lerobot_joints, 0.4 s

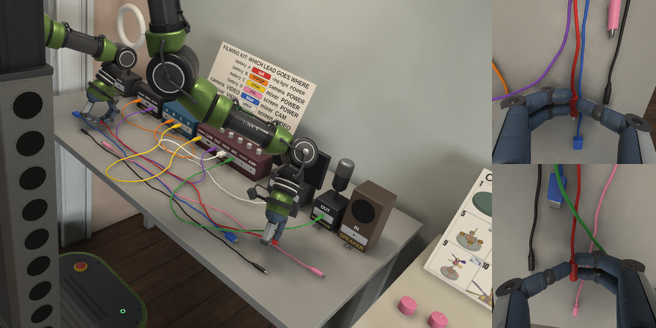R joints 53 6 66 -38 -87 -66, 253 -562 28, 0 0 -100, 94 34 0, 4, tips 0 -12 127, 12 9 130, -12 10 130. L joints -15 -17 89 7 -111 12, 242 165 23, 0 1 -100, -100 6 0, 4, tips 0 11 127, 12 -11 129, -12 -11 130. Torso joints 816. Base. Camera -512 -999 742, 70 51 -50, 66 -73 18
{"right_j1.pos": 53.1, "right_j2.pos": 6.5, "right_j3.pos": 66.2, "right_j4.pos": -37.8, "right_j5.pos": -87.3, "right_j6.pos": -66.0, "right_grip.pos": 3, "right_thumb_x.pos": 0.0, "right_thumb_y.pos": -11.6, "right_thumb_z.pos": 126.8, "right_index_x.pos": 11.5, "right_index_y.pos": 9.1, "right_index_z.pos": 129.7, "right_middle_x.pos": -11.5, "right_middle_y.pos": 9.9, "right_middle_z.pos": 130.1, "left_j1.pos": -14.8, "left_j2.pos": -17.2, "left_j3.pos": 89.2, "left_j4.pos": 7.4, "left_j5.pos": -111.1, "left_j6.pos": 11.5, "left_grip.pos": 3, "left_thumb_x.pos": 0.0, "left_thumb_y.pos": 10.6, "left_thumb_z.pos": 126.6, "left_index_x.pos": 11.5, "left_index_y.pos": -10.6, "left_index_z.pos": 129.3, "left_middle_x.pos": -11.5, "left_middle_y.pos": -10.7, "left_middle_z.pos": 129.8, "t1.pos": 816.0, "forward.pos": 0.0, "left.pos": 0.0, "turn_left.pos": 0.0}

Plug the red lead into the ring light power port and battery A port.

{"right_j1.pos": 41.2, "right_j2.pos": -6.0, "right_j3.pos": 86.3, "right_j4.pos": -37.0, "right_j5.pos": -94.4, "right_j6.pos": -70.0, "right_grip.pos": 0, "right_thumb_x.pos": 0.0, "right_thumb_y.pos": -1.8, "right_thumb_z.pos": 120.7, "right_index_x.pos": 11.5, "right_index_y.pos": 0.6, "right_index_z.pos": 124.9, "right_middle_x.pos": -11.5, "right_middle_y.pos": 1.2, "right_middle_z.pos": 125.2, "left_j1.pos": -11.8, "left_j2.pos": -19.1, "left_j3.pos": 95.3, "left_j4.pos": -4.9, "left_j5.pos": -112.2, "left_j6.pos": -5.1, "left_grip.pos": 0, "left_thumb_x.pos": 0.0, "left_thumb_y.pos": 1.8, "left_thumb_z.pos": 121.2, "left_index_x.pos": 11.5, "left_index_y.pos": -1.8, "left_index_z.pos": 125.4, "left_middle_x.pos": -11.5, "left_middle_y.pos": -1.8, "left_middle_z.pos": 124.7, "t1.pos": 816.0, "forward.pos": -0.1, "left.pos": 0.2, "turn_left.pos": 0.0}
